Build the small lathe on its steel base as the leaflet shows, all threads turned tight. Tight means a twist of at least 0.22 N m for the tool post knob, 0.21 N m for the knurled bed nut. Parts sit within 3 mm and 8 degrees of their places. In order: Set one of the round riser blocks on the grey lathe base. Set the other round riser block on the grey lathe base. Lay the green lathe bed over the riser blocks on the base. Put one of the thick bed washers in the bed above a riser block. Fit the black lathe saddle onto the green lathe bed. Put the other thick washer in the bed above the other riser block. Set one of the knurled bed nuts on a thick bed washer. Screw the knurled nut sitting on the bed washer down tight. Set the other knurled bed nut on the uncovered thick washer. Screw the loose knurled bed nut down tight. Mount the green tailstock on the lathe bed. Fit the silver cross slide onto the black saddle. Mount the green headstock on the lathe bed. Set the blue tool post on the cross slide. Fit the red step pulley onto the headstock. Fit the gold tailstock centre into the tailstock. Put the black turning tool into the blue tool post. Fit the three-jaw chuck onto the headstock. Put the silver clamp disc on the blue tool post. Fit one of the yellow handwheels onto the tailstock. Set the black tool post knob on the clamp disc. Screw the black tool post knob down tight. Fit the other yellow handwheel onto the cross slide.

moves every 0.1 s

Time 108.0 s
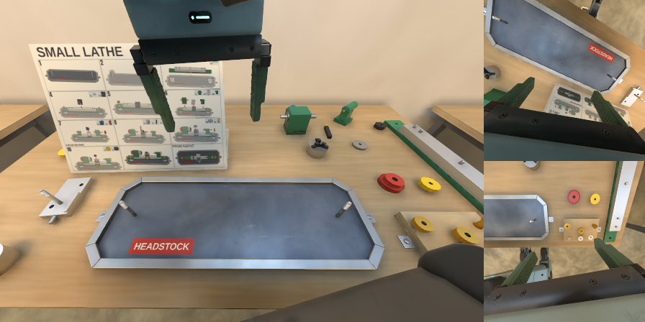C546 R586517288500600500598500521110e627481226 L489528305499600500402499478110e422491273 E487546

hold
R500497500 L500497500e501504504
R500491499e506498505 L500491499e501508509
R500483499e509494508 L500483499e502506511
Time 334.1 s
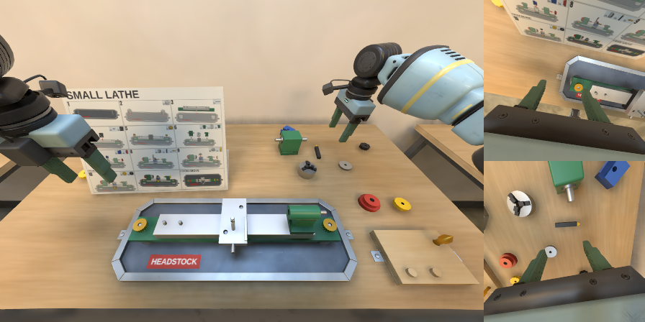C546 R581580365500600500497500600070e605533292 L425560303500600500600500500069e364522260 E500546

B506536501
B506535501
B506533500
B505530500
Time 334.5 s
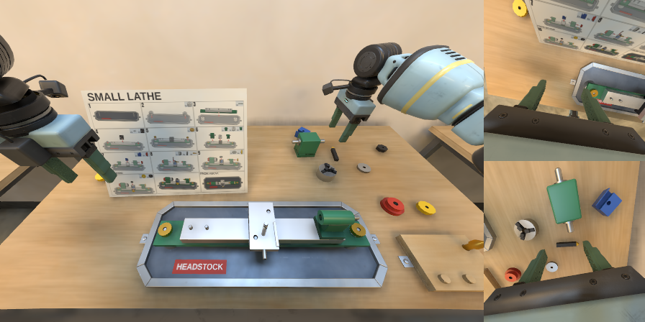C546 R581580365500600500497500600070e605533292 L425560303500600500600500500069e365522260 E500546

B505528500
B505526500
B504523500
B503520500
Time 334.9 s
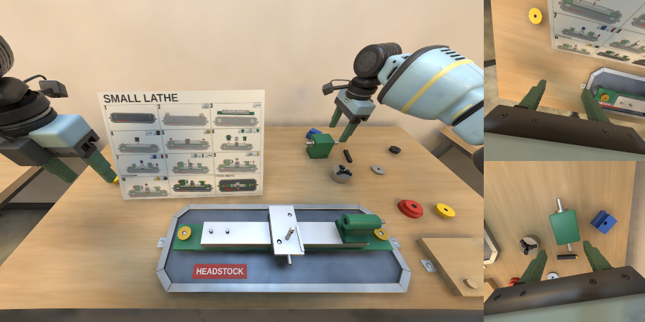C546 R581580365500600500497500600070e605533292 L425560303500600500600500500069e364522260 E500546

B503518500
B503515500
B502511500
B501508500
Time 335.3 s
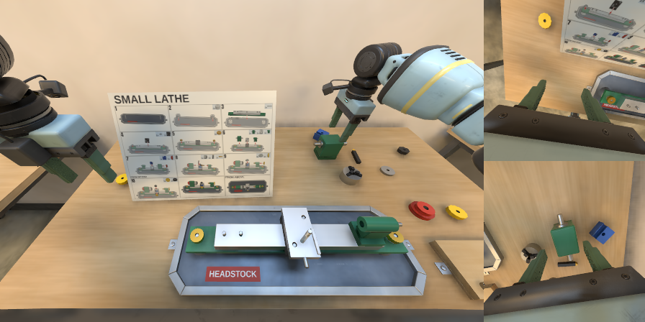C546 R581580365500600500497500600070e605533292 L425560303500600500600500500069e364522260 E500546

B501505500
hold
hold
hold
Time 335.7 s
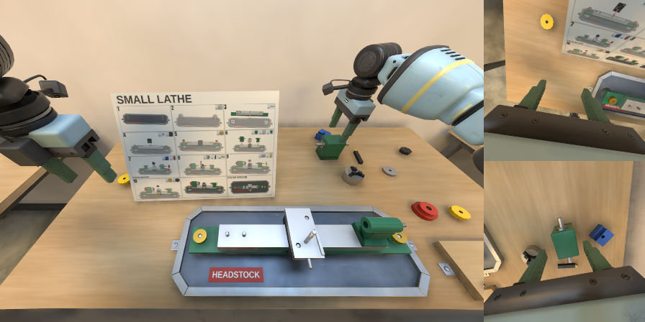C546 R581580365500600500497500600070e605533292 L425560303500600500600500500069e364522260 E500546

R500500500
hold
hold
hold
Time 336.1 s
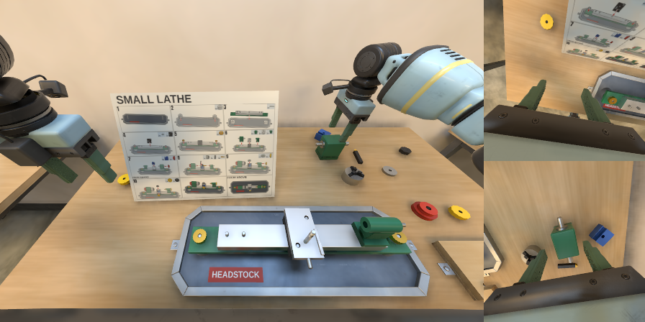C546 R581580365500600500497500600070e604533292 L425560303500600500600500500069e364522260 E500546

R500501500
R501508501
R502516502
R502524502500499500500
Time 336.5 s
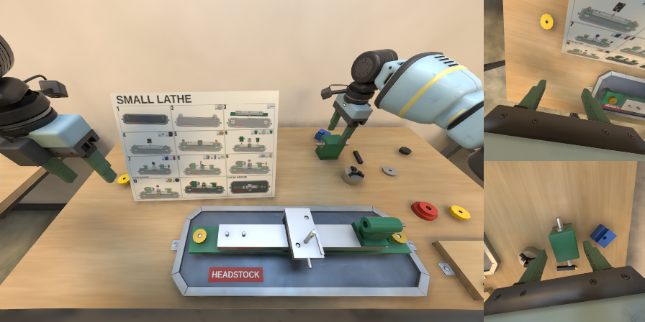C546 R582584366500600500497500600070e604535292 L425560303500600500600500500069e364522260 E500546

R501529501
R500527500
R500521500
R500511500
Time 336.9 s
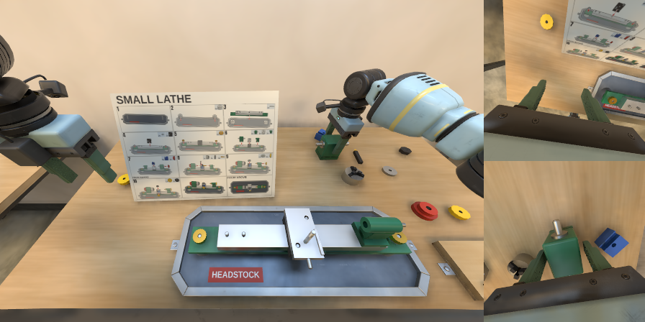C546 R582595366500600500496500600070e605540292 L425560303500600500600500500069e364522260 E500546

R500505500
hold
hold
R500500500500500500460
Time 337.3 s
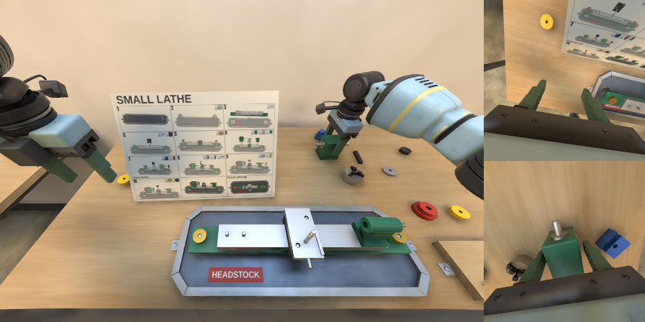C546 R582595366500600500496500600068e605541292 L425560303500600500600500500069e364522260 E500546

R500500500500500500460
R500500500500500500460
R500500500500500500490
R500500500500500500490
R500500500501500500490
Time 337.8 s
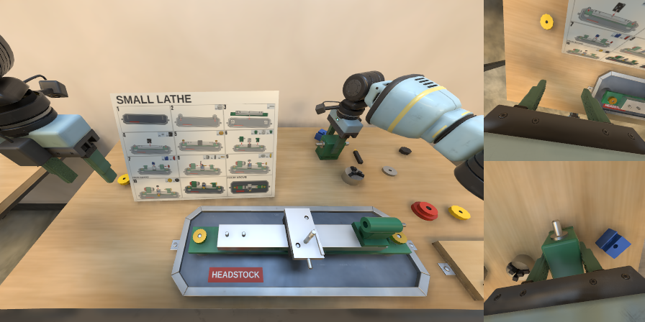C546 R582595366500600499496501600052e604541292 L425560303500600500600500500069e364522260 E500546

hold
hold
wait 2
R500492500
R499483499
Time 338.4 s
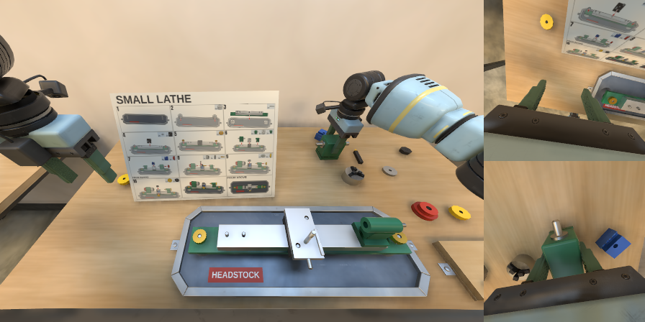C546 R582594366500600500496500600052e605540292 L425560303500600500600500500069e364522260 E500546

R495476493
R489472484e511487494
R481474472e517488489
R474475463500501500500e518490488
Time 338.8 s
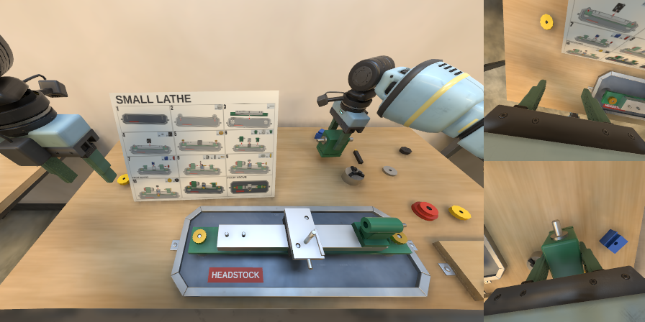C546 R576584357500600501497499600052e609536289 L425560303500600500600500500069e364522260 E500546

R470479458499501500500e516493488
R470479457e512493491
R470481457e510495492
R470482456e508493493
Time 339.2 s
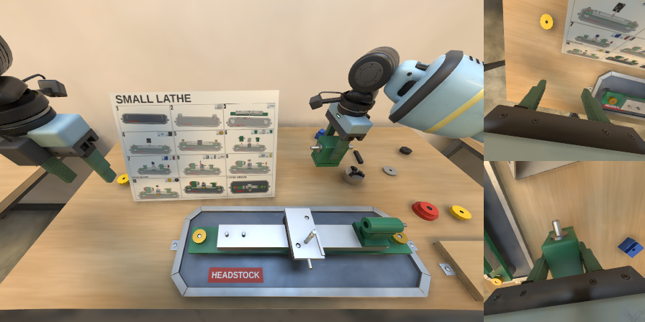C546 R563576339500600500497500600052e615533284 L425560303500600500600500500069e364522260 E500546

R469482456e504492496
R469482458e499492500
R467484458499501500500e494492504
R466484459e492492506
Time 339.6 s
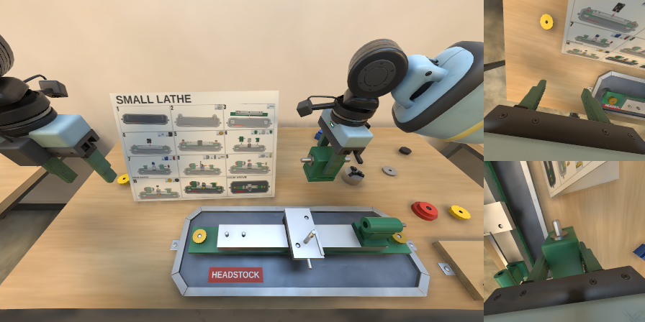C546 R549571322500600500498500600052e616531284 L425560303500600500600500500069e364522260 E500546

R463485460e488491509
R462487461e482488512
R460488463
R458489465499501500500
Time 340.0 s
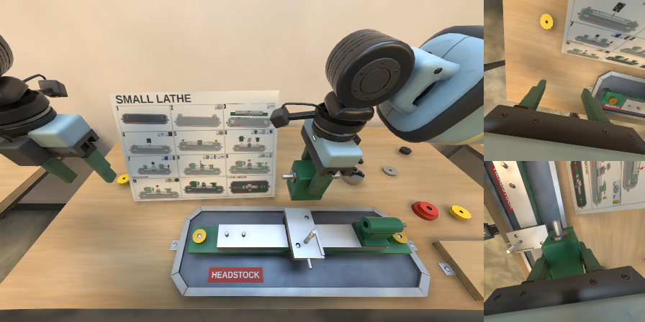C546 R533566306500600500499500600052e609526289 L425560303500600500600500500069e364522260 E500546

R456491468
R454493470
R452496473500501500500
R451499476e452489516
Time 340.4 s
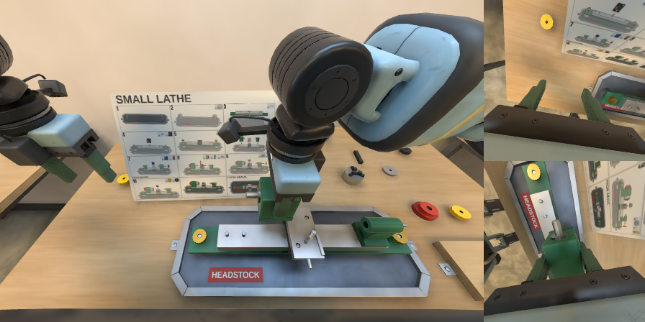C546 R513564294500600500500500600052e592522297 L425560303500600500600500500069e364522260 E500546

R452502477e452491513
R456505479e455495510
R468510485e467501506
R482512492e482506504
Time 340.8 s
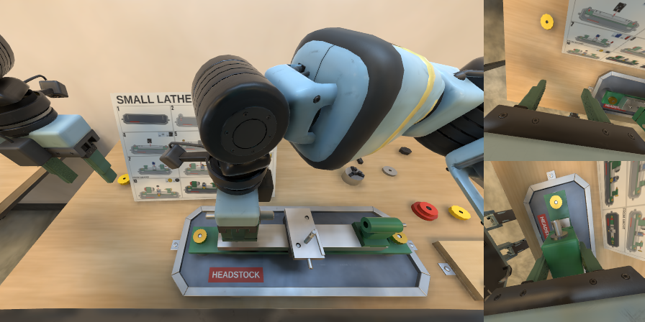C546 R497568286500600500500500600052e574521301 L425560303500600500600500500069e364522260 E500546

R493508497e494505502
R498503499500501500500e498502501
Re499500500
hold
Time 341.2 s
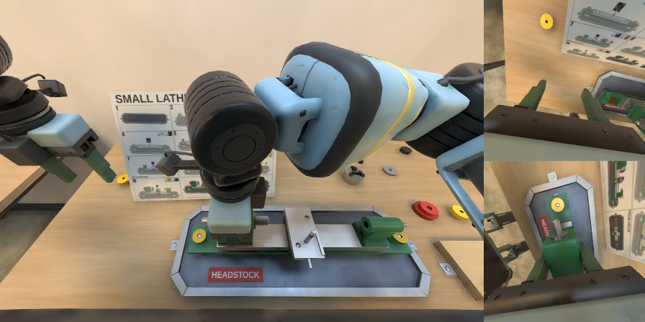C546 R496570286500600500501500600052e571523302 L425560303500600500600500500069e364522260 E500546

hold
R501499500
hold
hold
hold
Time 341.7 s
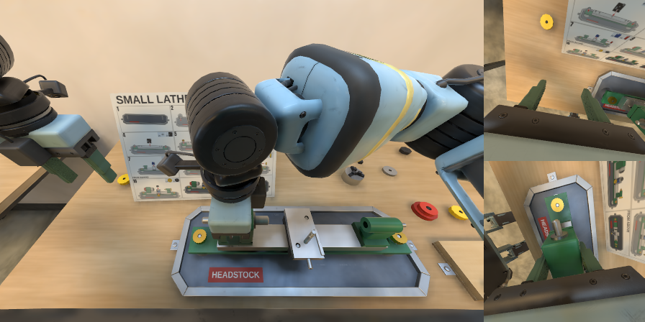C546 R496570286500600500501500600052e571523302 L425560303500600500600500500069e364522260 E500546

R500502501499499501500
R499507502e502503500
R500510501e503506501
R500509500e502505501
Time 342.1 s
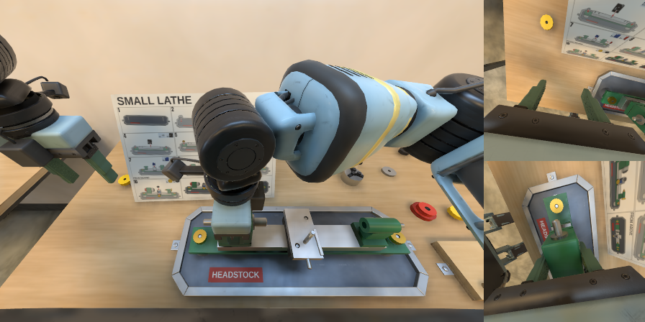C546 R496575286499600499500501600052e572525302 L425561303500600500600500500069e364521260 E500546

R500508499e501504501
R500505500e499501500
R500502500e500500500
hold
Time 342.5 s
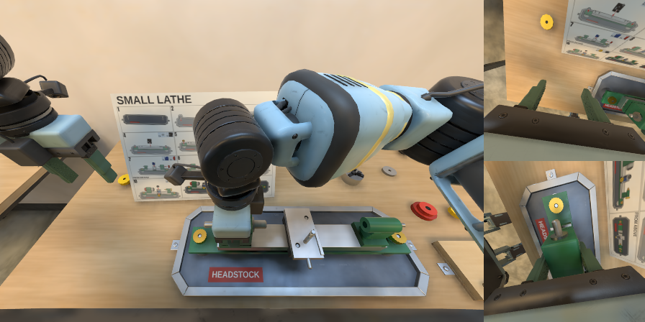C546 R496577286499600500500500600052e572526302 L425560303500600500600500500069e364522260 E500546

hold
hold
R500499500
R500501500500500500513
hold
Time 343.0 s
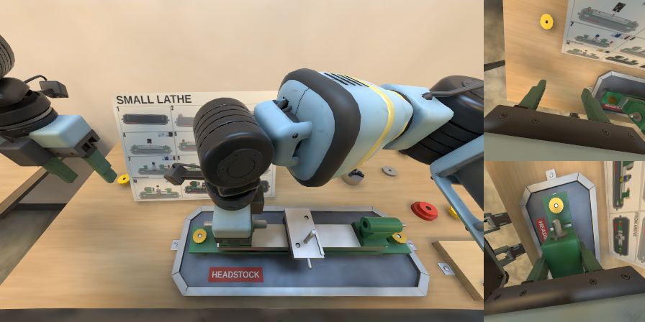C546 R496577286499600500500500600057e572526302 L425560303500600500600500500069e364522260 E500546

hold
hold
R500498500
R500490500
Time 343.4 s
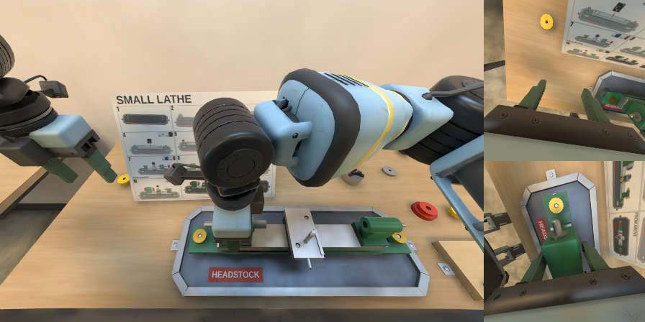C546 R496576286499600500500500600065e572526302 L425560303500600500600500500069e364522260 E500546

R501479500
R503468503
R507462508500498499497
R517466520502496498500
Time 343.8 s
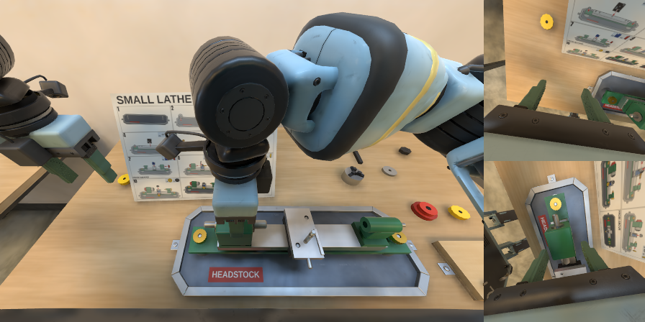C546 R498563289500600500498500600062e573520301 L425560303500600500600500500069e364522260 E500546

R527474532503494497500e523484492
R533484540504492496500e529481489
R535490543504491495500e526487490
R535494543504491495500e526488489
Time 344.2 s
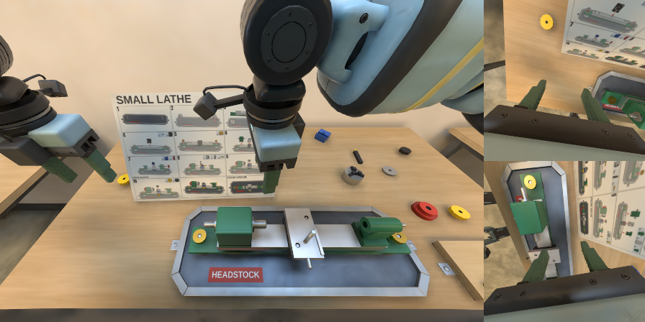C546 R512556306506600505486495599062e584513297 L425560303500600500600500500069e364522260 E500546

R536498543504492494500e523489489
R536498544504492494500e521495491
R536499544504491495500e518503494
R536500543504491495500e514505496
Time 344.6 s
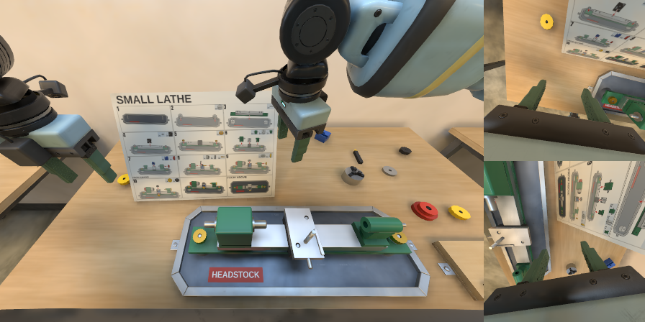C546 R528555324512599511474492596062e593511293 L425560303500600500600500500069e364522260 E500546

R536500544504491494500e513505496
R536499544504491494500e511503496
R536500544503492494500e507501497
R535499543503492494500
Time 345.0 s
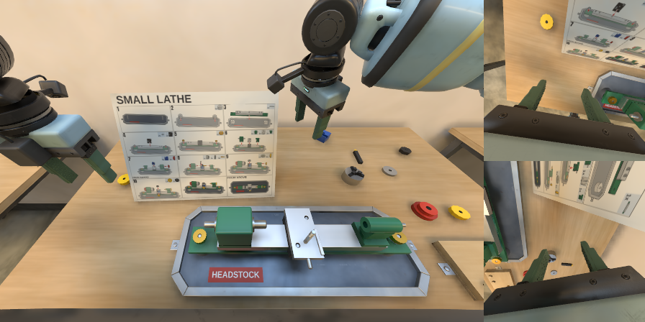C546 R544555343519597517461491592062e598513292 L425560303500600500600500500069e364522260 E500546

R535499543503492493500
R536499544504491493500
R535500544504491494500
R535500544503492494500
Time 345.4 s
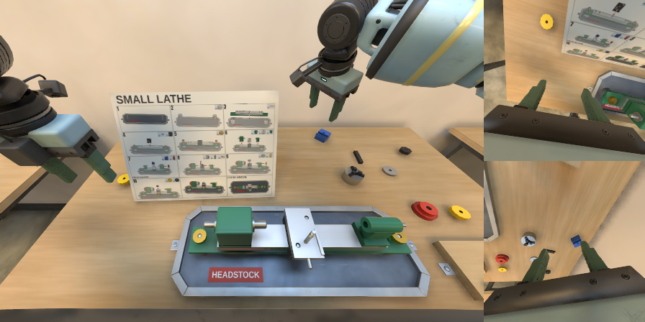C546 R560555361525594524449492586062e598515292 L425560303500600500600500500069e364522260 E500546

R535501545503492493500e492501504
R534505544503492493500
R534508543503492493500
R532518541502492493500
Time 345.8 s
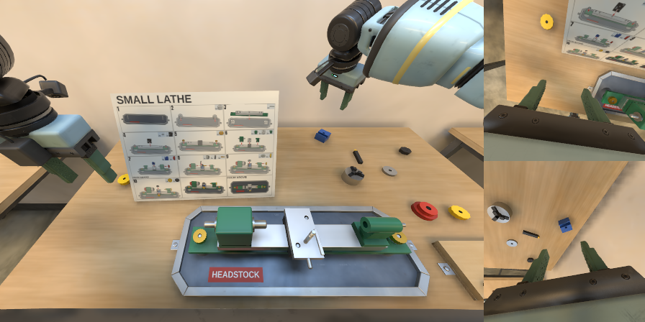C546 R575558379532590529439496579062e594517295 L425560303500600500600500500069e364522260 E500546

R529526538502493493500
R524537533502494494500
R518544526502495496500
R512549518
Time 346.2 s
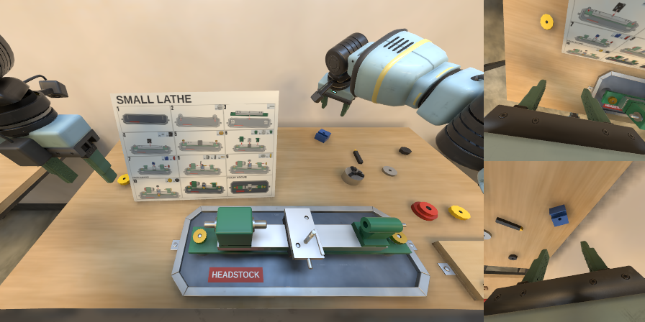C546 R586574391536587533433500574062e588526299 L425560303500600500600500500069e364522260 E500546

R507549512501498498500
R503542507
R500532503
R498517501
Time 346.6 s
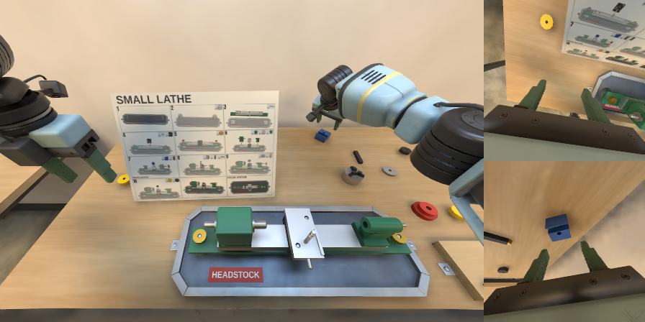C546 R587589394537587533432501573062e586536300 L425560303500600500600500500069e364522260 E500546

R499507500
hold
R500501500
hold
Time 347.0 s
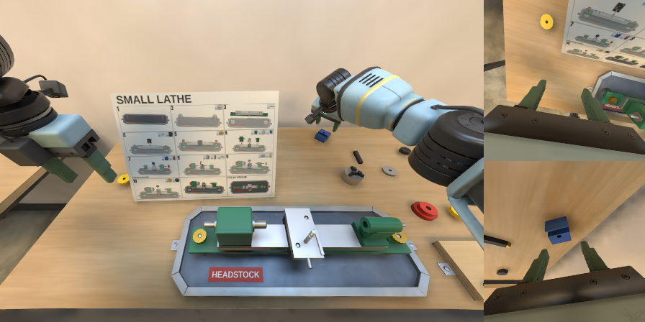C546 R587591394537587534432500573062e586537300 L425560303500600500600500500069e364522260 E500546

hold
hold
R501506498
R503513497
R503521498
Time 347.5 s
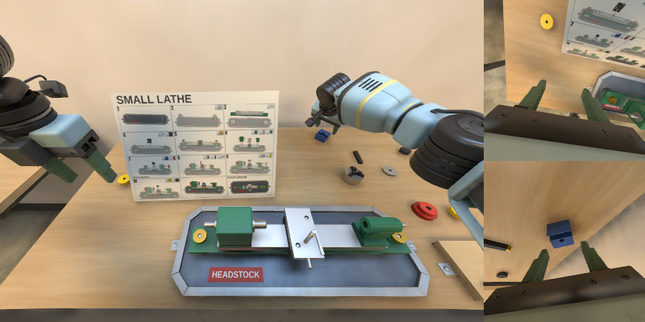C546 R588595393537587534432500573062e587538300 L425560303500600500600500500069e364522260 E500546

R501523499
R500520499
R500513500
hold
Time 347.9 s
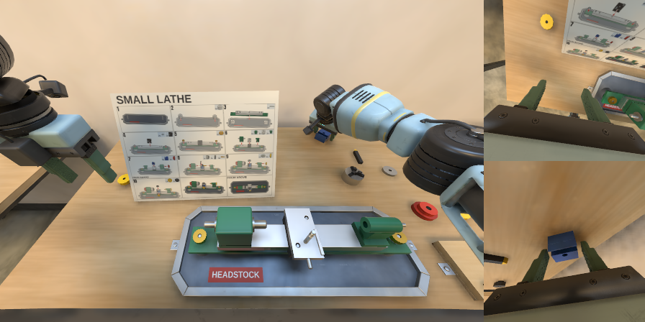C546 R588602393537587534432500573062e587542300 L425560303500600500600500500069e364522260 E500546

hold
hold
R500500500500500500460
R500500500500500500460
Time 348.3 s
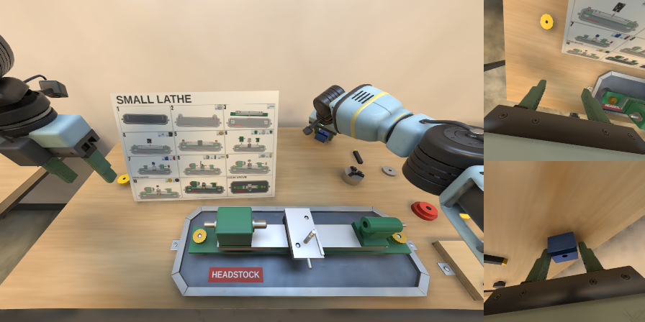C546 R588602393537587534432500573047e586543300 L425560303500600500600500500069e364522260 E500546

R500501500500500500460
R500500500500500500490
R500500500500500500490
R500500500500500500490
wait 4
R500492500
R500483498e506487499
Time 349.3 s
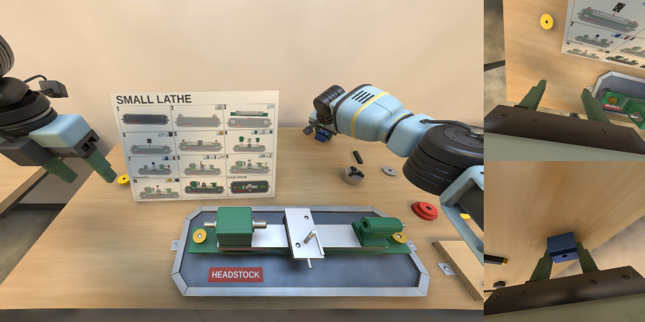C546 R588602393537587534432500573044e587542300 L425560303500600500600500500069e364522260 E500546

R502474490500503501500
R505472479499507501500
R509469467499510502500
R510469457499513502500
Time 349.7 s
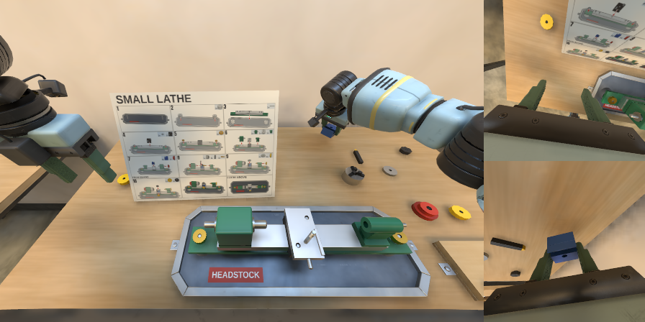C546 R590590385538587531438500579044e597534296 L425560303500600500600500500069e364522260 E500546

R512470452498515502500
R511471451498516501500e531481479
R512471451498517501500e527481480
R511471451499517500500e526484479
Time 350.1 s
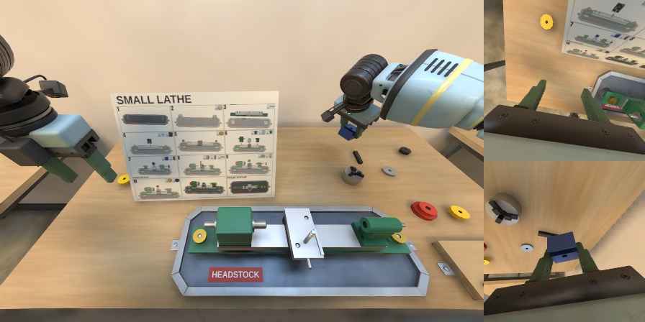C546 R594577365542588521457499590044e611526287 L425560303500600500600500500069e364522260 E500546

R512472450499516500500e525487477
R512471450499516500500
R512471450499517499500e519485478
R511472451499516498500e516477476
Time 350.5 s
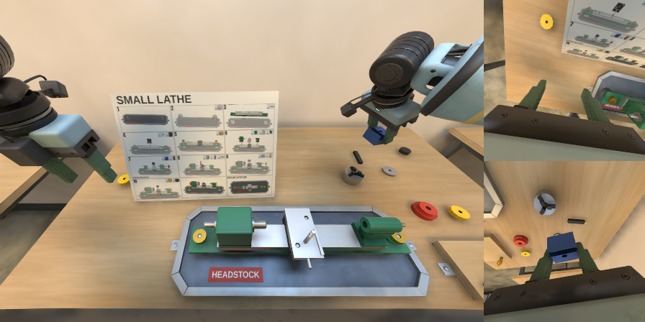C546 R599565344546588510480500598044e621520277 L425560303500600500600500500069e364522260 E500546

R510473454499515498500e513472475
R509476459500514499500e511475476
R507483470500510499500
R505489482499506499500
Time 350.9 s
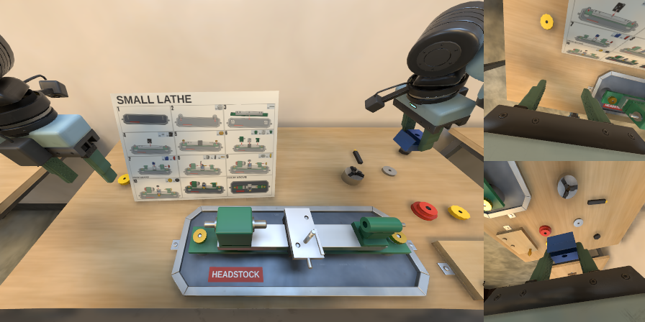C546 R603556328549587502497499600044e626511268 L425560303500600500600500500069e364522260 E500546

R502495491
hold
R500499500500501500500
hold
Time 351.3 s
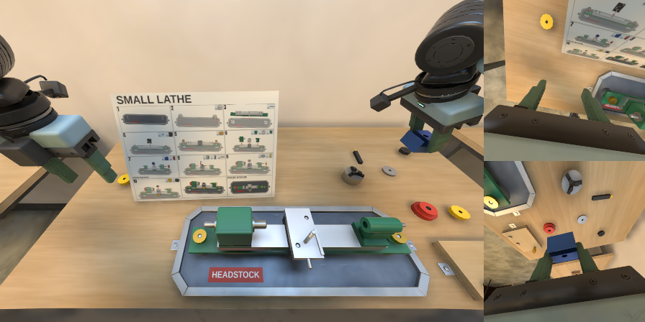C546 R603554325550587499501500600044e627511267 L425560303500600500600500500069e364522260 E500546

hold
R500500500
B499502500
B496506500
B493511500
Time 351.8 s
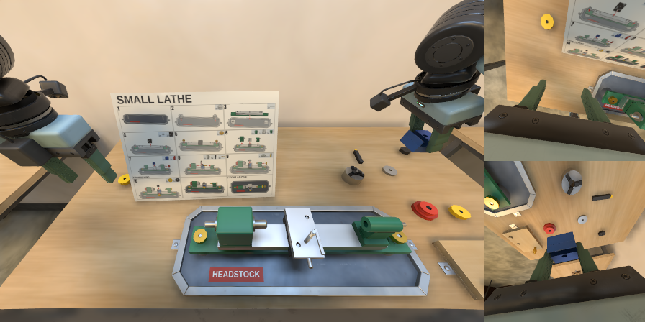C546 R603554325549587499501500600044e626511266 L425560303499600500600501500069e364522259 E500546

B490515500
B487519500
B485523500
B483527500
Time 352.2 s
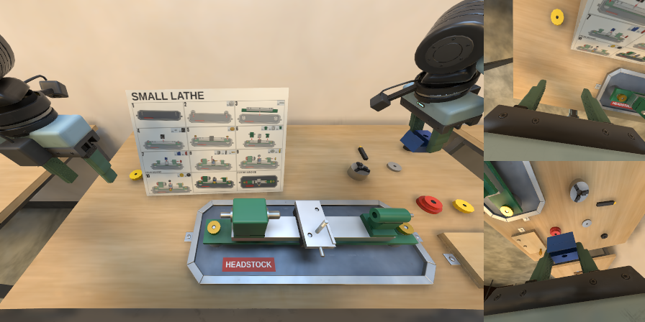C546 R603554325550587499501500600044e626511267 L425560303499600500600501500069e364522260 E500546

B481530500
B480533500
B478535500
B477536499
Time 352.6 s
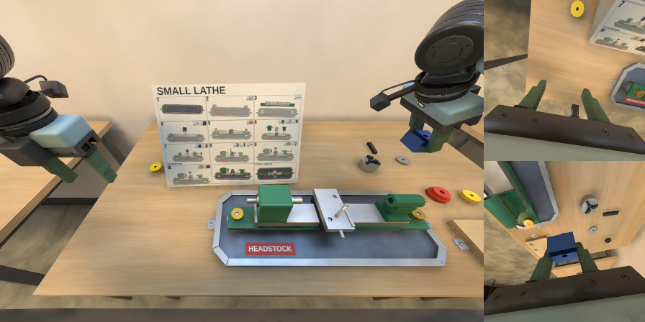C546 R603554325550587499501500600044e627511267 L425560303500600500600500500069e364522260 E500546

B476537499
B476538500
B475539500
B476538500
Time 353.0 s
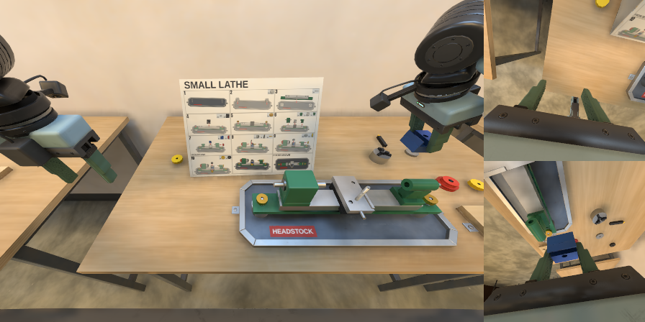C546 R603554325550587499501500600044e627511267 L425560303500600500600500500069e364522260 E500546

B476537500
B477536500
B478534500
B480531500
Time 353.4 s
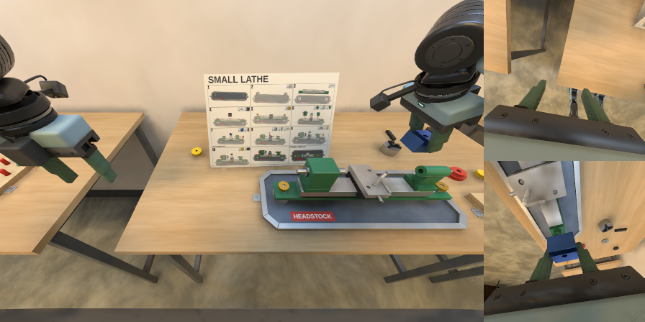C546 R603554325550587499501500600044e627511267 L425560303500600500600500500069e364522260 E500546

B482528500
B484525500
B487522500
B489518500
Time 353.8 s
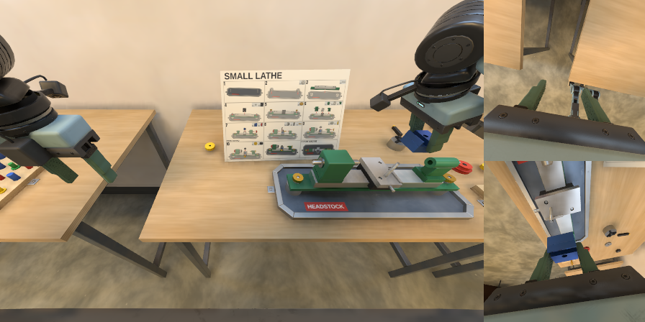C546 R603554325550587499501500600044e627511267 L425560303500600500600500500069e364522260 E500546

B491514499
B494509500
hold
hold
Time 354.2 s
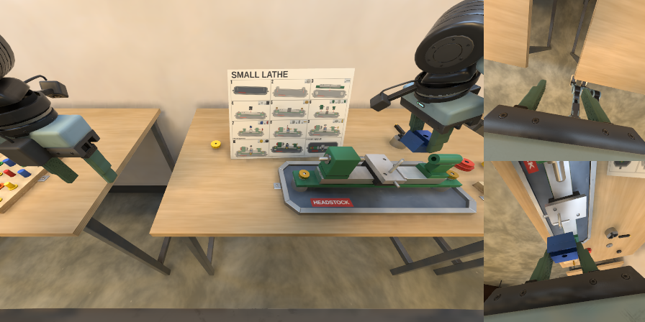C546 R603554325550587499501500600044e627511267 L425560304500600500600500500069e364522260 E500546

hold
hold
hold
hold
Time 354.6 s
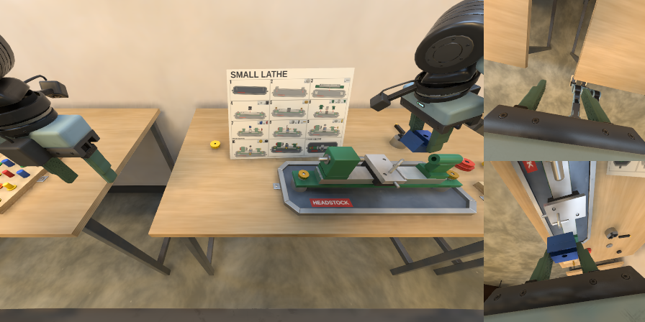C546 R603554325550587499501500600044e627511267 L425560303500600500600500500069e364522260 E500546

hold
R500501500
R499506498
R498512497
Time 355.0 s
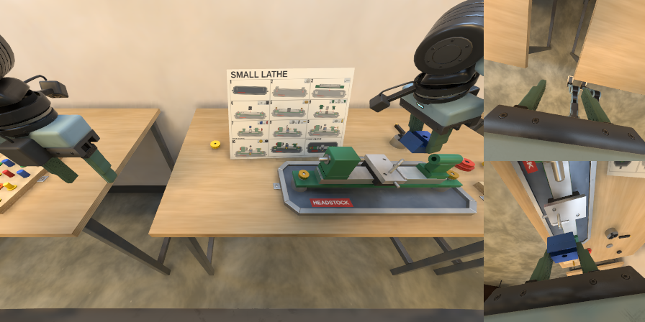C546 R603555325550587499501500600044e627512267 L425560303500600500600500500069e364522260 E500546

R499516497
R500516499
R500511500
R499505500
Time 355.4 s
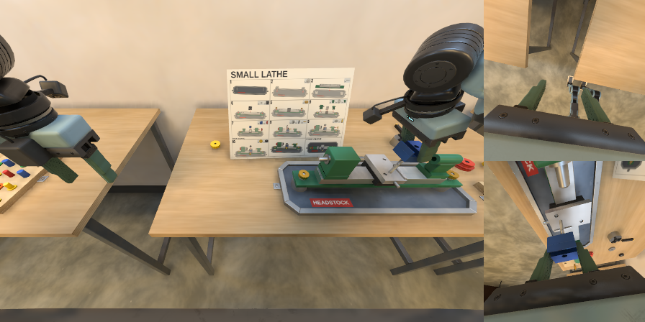C546 R603561324550587499501500600044e628514267 L425560303500600500600500500069e364522260 E500546

hold
hold
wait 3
R502503500500500499500
R503506501
